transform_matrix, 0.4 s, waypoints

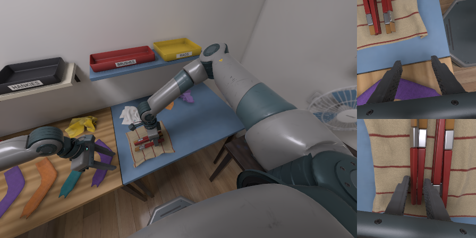R 514 -45 18, 0 -1 -100, 100 -9 0, 30. L 450 177 89, 0 -34 -94, -100 0 0, 61. Base. Head -23 49. Camera 127 -28 649, 60 -25 -76, -38 -92 0
right matrix: 0.090 0.996 -0.002 0.514 0.996 -0.090 -0.011 -0.045 -0.011 -0.001 -1.000 0.018; gripper: 0.030
left matrix: -0.002 -1.000 0.004 0.450 -0.940 0.001 -0.341 0.177 0.341 -0.004 -0.940 0.089; gripper: 0.061
base: 0.000 0.000 0.000
head: -0.395 0.858

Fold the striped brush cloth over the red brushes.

right matrix: 0.089 0.996 -0.001 0.514 0.996 -0.089 -0.007 -0.045 -0.007 0.000 -1.000 0.015
